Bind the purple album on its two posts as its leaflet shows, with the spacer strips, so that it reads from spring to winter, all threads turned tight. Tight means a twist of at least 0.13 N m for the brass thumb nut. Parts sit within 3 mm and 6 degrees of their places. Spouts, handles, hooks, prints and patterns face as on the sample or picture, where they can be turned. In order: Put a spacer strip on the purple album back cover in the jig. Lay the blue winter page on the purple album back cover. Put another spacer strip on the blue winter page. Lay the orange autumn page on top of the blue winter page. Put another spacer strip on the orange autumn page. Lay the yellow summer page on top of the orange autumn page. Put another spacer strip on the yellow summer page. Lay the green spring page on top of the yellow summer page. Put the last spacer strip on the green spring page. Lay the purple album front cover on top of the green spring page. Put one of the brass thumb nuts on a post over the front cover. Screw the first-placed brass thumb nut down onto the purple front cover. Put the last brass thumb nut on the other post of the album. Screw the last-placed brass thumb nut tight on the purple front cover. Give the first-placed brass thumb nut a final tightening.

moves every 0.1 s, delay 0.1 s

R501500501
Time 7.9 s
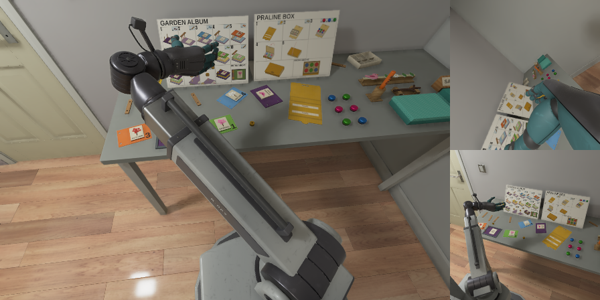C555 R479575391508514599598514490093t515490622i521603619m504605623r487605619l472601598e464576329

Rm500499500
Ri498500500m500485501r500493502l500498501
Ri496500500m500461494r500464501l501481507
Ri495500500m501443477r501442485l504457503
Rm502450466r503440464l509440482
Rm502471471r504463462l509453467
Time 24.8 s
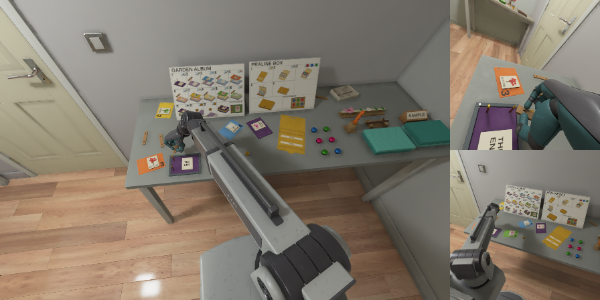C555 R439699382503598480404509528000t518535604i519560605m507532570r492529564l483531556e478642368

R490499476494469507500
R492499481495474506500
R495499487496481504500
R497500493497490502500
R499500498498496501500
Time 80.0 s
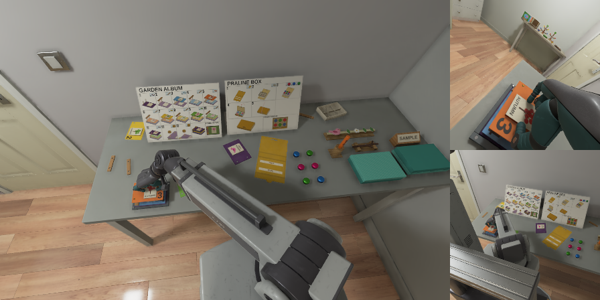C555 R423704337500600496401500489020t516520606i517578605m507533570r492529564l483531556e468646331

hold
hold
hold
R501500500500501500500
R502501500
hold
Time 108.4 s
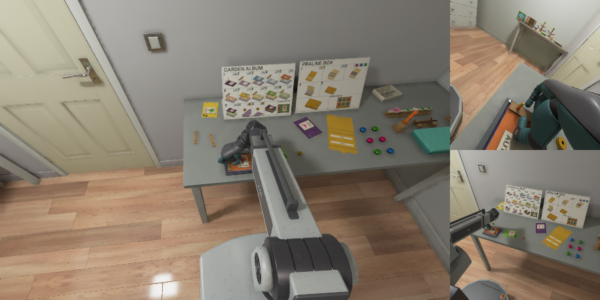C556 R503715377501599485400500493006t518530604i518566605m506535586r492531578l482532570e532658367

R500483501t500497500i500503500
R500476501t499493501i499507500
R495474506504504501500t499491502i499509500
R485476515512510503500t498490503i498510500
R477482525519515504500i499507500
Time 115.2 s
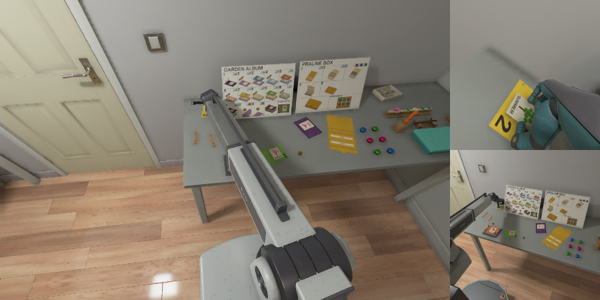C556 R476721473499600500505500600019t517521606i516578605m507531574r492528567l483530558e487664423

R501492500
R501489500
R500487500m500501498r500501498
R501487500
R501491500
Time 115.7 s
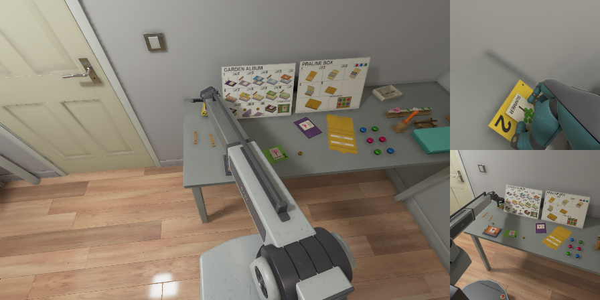C556 R476716473499600500505500600020t517521606i516578605m507532571r492528565l483531557e487659422

hold
hold
hold
R499495487506493501500t501509497i501491498r499500498
R497490472512485501500
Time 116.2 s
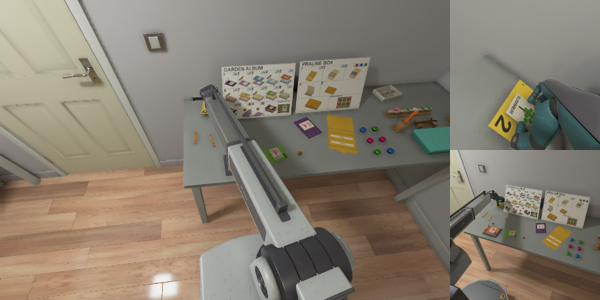C556 R476714471499600503502497600020t517521606i516579605m507532570r492529564l483531557e488659420

R495485458516478501500
R493483452519475501500i501490497
R494483452520476500500
R495485455519477499500
R496487461517479497500
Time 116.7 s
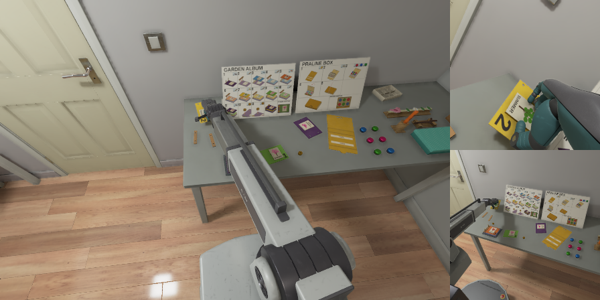C556 R472706449492594533462467587019t518521605i516579605m507532570r492529564l483531556e498660388

R499488466515482496500
R500490468513484496500
R502490467513482494500
R507488462514478490500
R515486458514474486500
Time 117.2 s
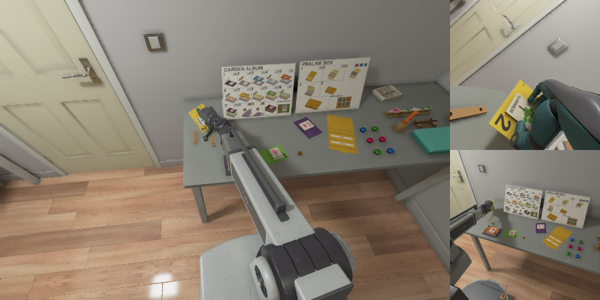C556 R473699429488583554429454554019t518521605i516579605m507532570r492529564l483531556e507660369

R526488458511472483500
R534492462505473482500
R539497465497476482500
R542502467489479483500
R545507468484482485500
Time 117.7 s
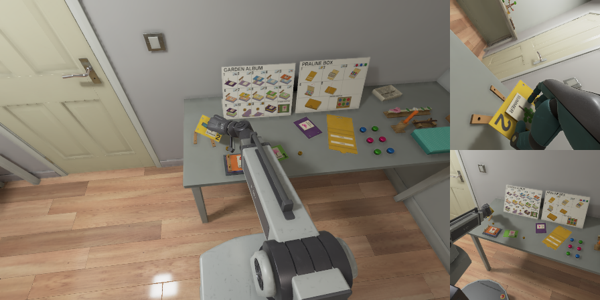C556 R491696409489587549404479517019t518521605i516579605m507532570r492529564l483531556e525651360

R546510470480484487500
R545511471477486489500
R545512472476487490500
R544512473476487491500
R540511476478489493500
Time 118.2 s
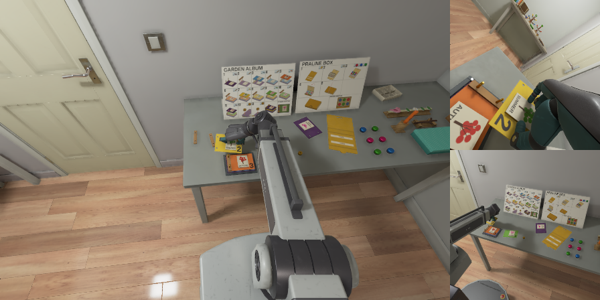C556 R511701394496599517400496498019t518521605i516579605m507532570r492529564l483531556e541646367

R532509482482491494500
R522506488487494496500
R512503494492497498500
hold
hold
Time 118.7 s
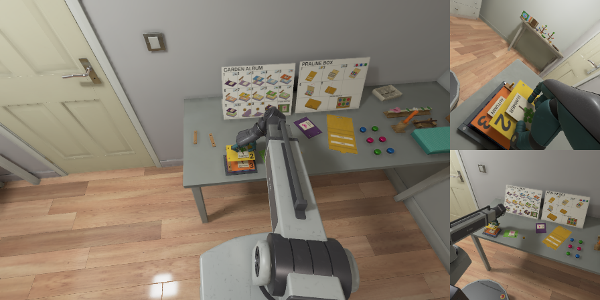C556 R520704387499600498401499489019t518521605i516579605m507532570r492529564l483531556e546648372

hold
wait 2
Rt499508497
hold
hold
R501503494499499500500
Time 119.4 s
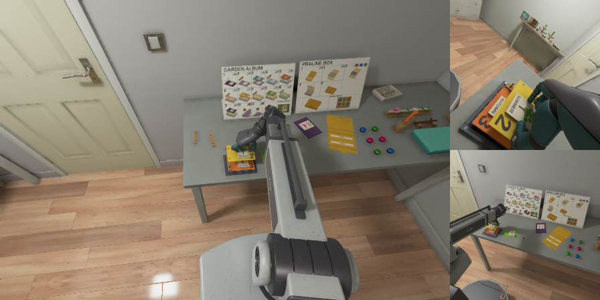C556 R520704388500600497401500489019t517521605i516579606m507532570r492529564l483531556e546648372

R501506488498498500500
R500507487498498500500
R500507491499498501500
R500505495
hold
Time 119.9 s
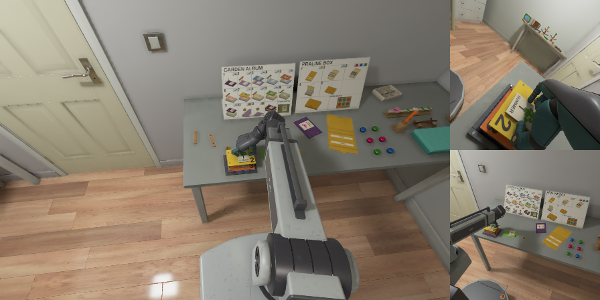C556 R520707383499600495401499486019t517521605i516579606m507532570r492529564l483531556e546651369

hold
hold
R501502500
R501504500500501500500
R501505500
R501505501
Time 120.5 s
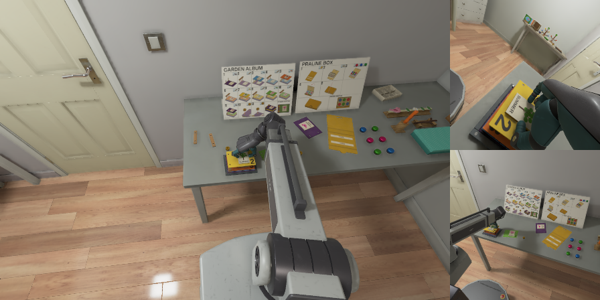C556 R520708382499600495401499487019t517521605i516579606m507532570r492529564l483531556e547652368

hold
hold
hold
R500501500
R500502500500501500500
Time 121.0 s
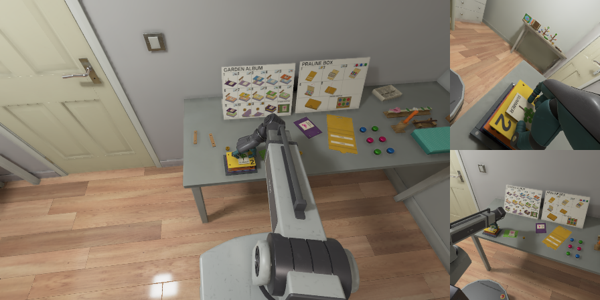C556 R521709382499600495401499487019t517522605i516579605m507532570r492529564l483531556e547652368

R500502501
R500502502
hold
R499501501
R499501500
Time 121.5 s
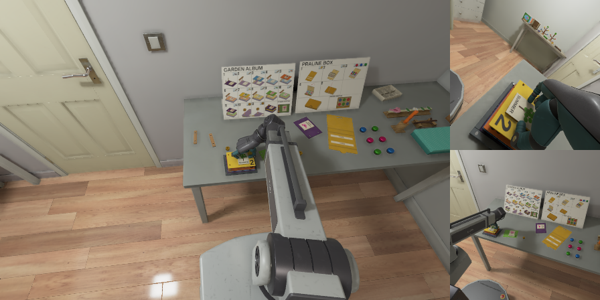C556 R520710382499600496401499488019t517522605i516579605m507532570r492529564l483531556e547653368

R499501499
R501501499
hold
R502502501
R501501502
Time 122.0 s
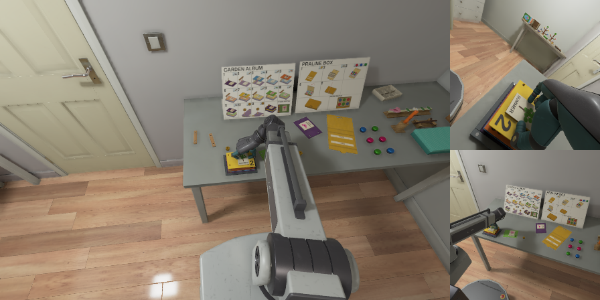C556 R520710382499600496401498488019t517521605i516579605m507532570r492529564l483531556e547654368

R500501502
R499502502
R500504501
R500507500
R501508500
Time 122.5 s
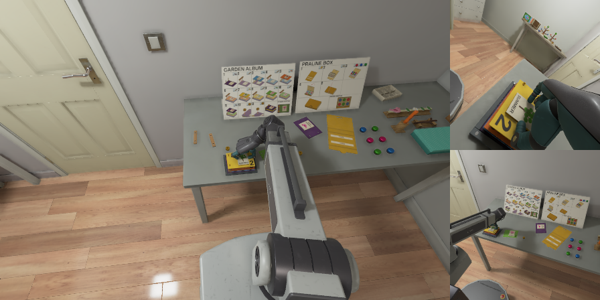C556 R520712382499600496401499488019t517522605i516579605m507532570r492529564l483531556e547655368

R501508501
hold
R500502501
hold
hold
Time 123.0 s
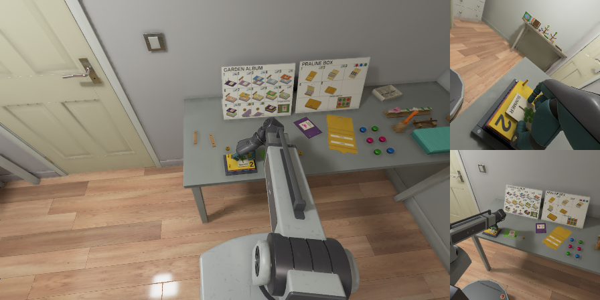C556 R520714382499600496401499488019t517522605i516579605m507532570r492529564l483531556e547657369

Rt499506498i501492498r500500499
Rt500502499i501497499
Rt500499500i500500501r499500500l499500500
Ri499501502r499500500l499500500
Rt500499501i499502503r500500499l501500500
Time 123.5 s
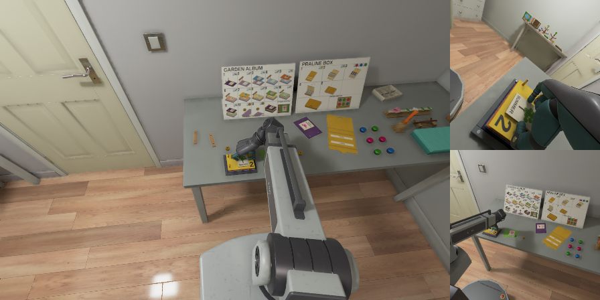C556 R520714382499600496401499488020t517521605i516579606m507532570r491528564l482531556e547657369

Rt500499501r501500500l501500500
Rt500498501i499504505
Ri499505505
Ri499506505
R500503501i499507504
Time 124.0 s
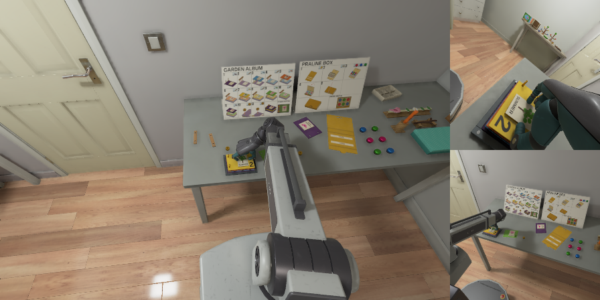C556 R520713382498600496401498488022t517519607i515579611m507532570r492528564l482531556e547656369

R500503501i499508503
R500503501
R500502501i500509501
R499496501
R498489501t500501499i500504498m500504517r499503514l500502515
R496479503t500504498i500498500
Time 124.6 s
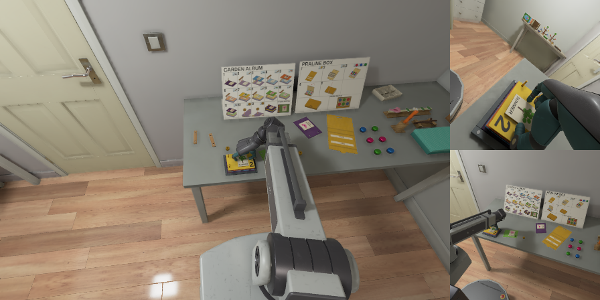C556 R520711382499600495401498488027t517519606i515587612m507533574r492529568l483531560e546654368

R490477508t500505498
R476486518499500499500
R462498527499501499500t500504499i500499500l500500501
R455504532t500504499r500500499
R454505532499501501500t500499500i500498500
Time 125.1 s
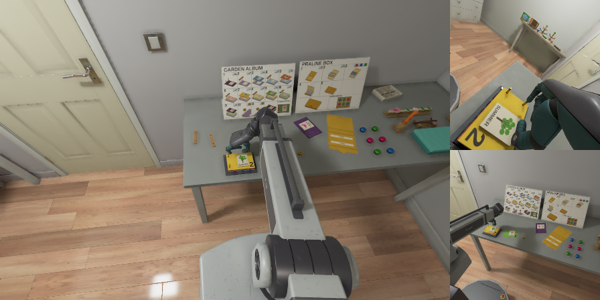C556 R508706390501600494401500489021t517524604i515584613m507536587r491532579l482532570e534650378

R454505533t500501499i500495499m500499498r500499498l500500499
R455505532500502500500t500499500i500499498m499500500r500500499l500500501
R454505532t501502500i501497493l500500501
R454505532500502501500i501495493
R455505533i501491495
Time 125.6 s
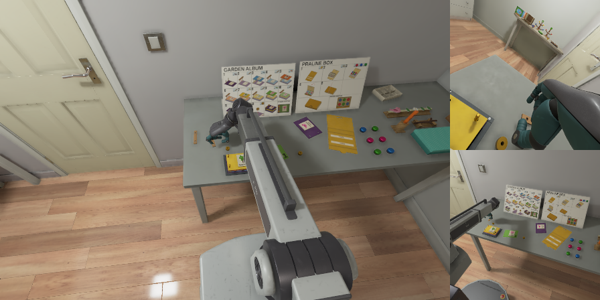C556 R485708406501600493400501491018t517525604i516580608m506536587r491532578l482532570e514652395

R455505532500501500500t500501500i501490499
R456505531500501500500i500499499
R459505529t500505498i501497498m501499497r500499496l501500498
R467504524500501501500t500499500i501497500m501500500r500499500l500501500
R477503517t499497500i500498500l500500501
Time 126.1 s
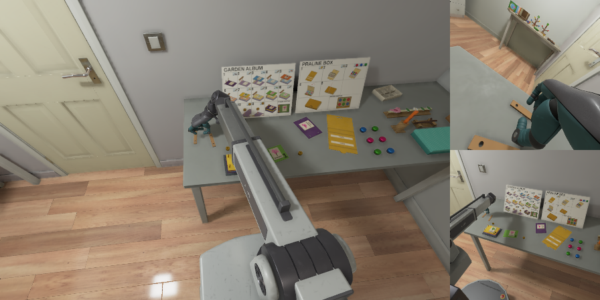C556 R463711422501600492400501492010t518529603i517572604m506536585r491531577l482532569e496655410

R488501509500501501500t500500499i500496499m500500499r500500499l501500500
R496500504t500500501i500498500m500500501r500501500l501500501
R500500501t500501500i500498500r500500499
Rt501504499i501495499m500499498r500499497l501500498
Rt500499500i500500501m499501501r499500500l500500501
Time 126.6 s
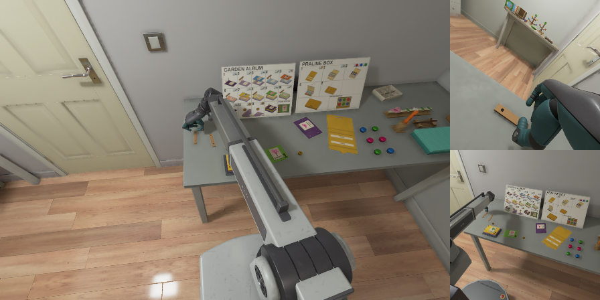C556 R458711425501600492400500493009t517527604i518568605m507536586r492531578l482532570e493656412

Rt500499501r500500501
Rm500501502
hold
hold
R502509494r500500499
R503518488
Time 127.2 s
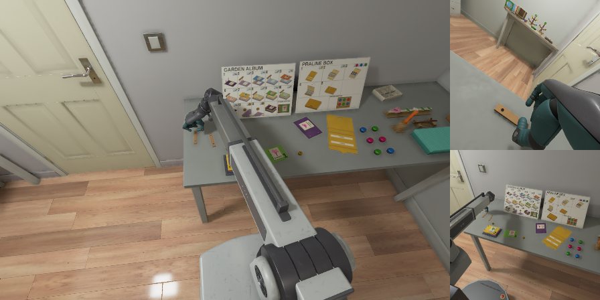C556 R458712425501600492400500493010t517527604i518568606m506536587r492531579l482532571e493657411

R503524487
R502523489
R501519494
R501512498
R501506500
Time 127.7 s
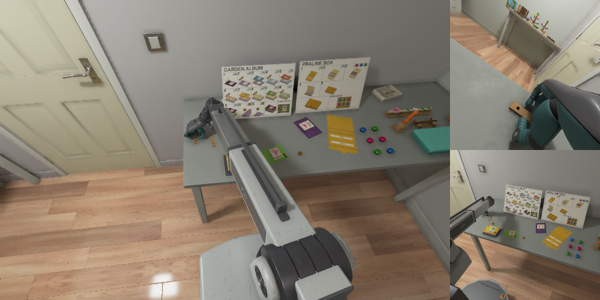C556 R459722420501600492400500493010t517527604i518568606m506536587r492531578l482532571e494665407

hold
hold
R501501500t500504500i500497500
R501500500t500505500i500496500
hold
Ri501496500
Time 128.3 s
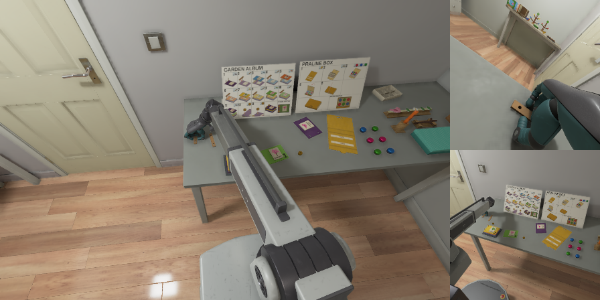C556 R459723420500600492400500493005t517531604i518565605m506536587r492531578l482532571e494666407

Ri501496500
Rt500502500i501495500
Rt500503500i500495499
Rt500501499i500498499m500500499
R501500501t500502498i500497498m500499496r500499496l501500497
R501499501m500498496
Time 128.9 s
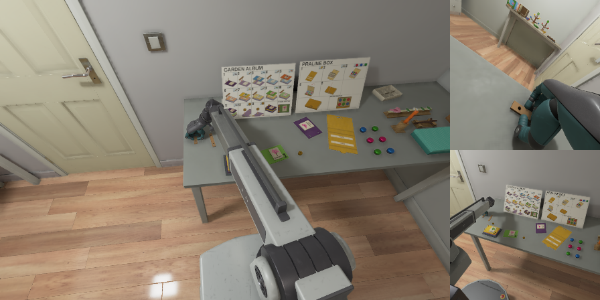C556 R459723419501600492400500493001t517533604i518561605m507536586r492531578l482532571e494665407

Rt501505498i501495498m500498496r500499496l501499496
R501498500m500498496r500499496l501499496
R501497500t500504498m500499496r500499496
R501495500t500505498i501495498m500499496r500499496l501500498
R501492501t500506497i501494497m500499496r500499496l501500498
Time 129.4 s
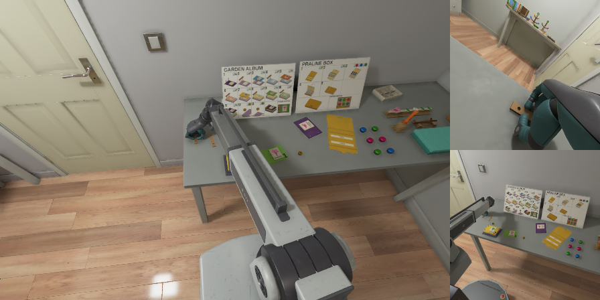C556 R459722419501600492400500493000t518534604i519560604m507534580r492530572l483531564e494664407

R501489501
R500487500t500507496i501493496m500499496r500499496l501500497
R500487500t500508495i501492495m500499496r500500496l501500497
R501492500
R501497501m500500497r500500496l501500498
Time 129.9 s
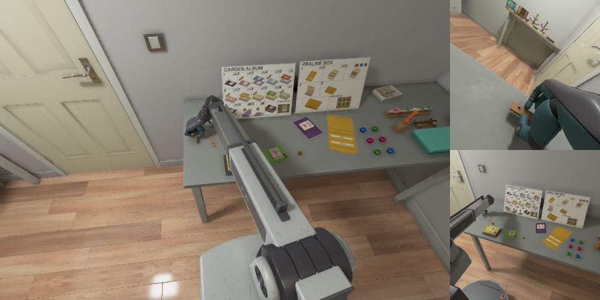C556 R459716419501600492400500493000t518534605i519560604m507532574r492529568l483531560e494659407

hold
Rm500500497r499500497l500500498
R502499499
R509495492500501499500
R518491484
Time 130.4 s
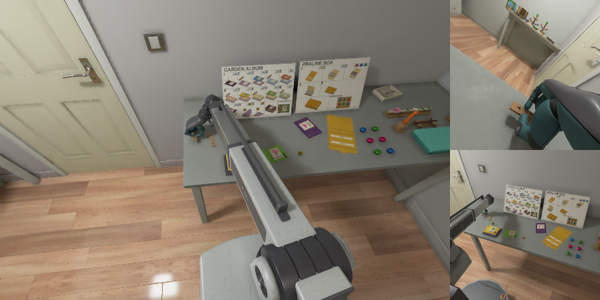C556 R460715418501600492400501494000t518534605i519560604m507532570r492528564l482531557e495659405

R527487475499500499500
R533485470499500498500
R535484468499500498500
R536486467499500498500
R536488467499499498500
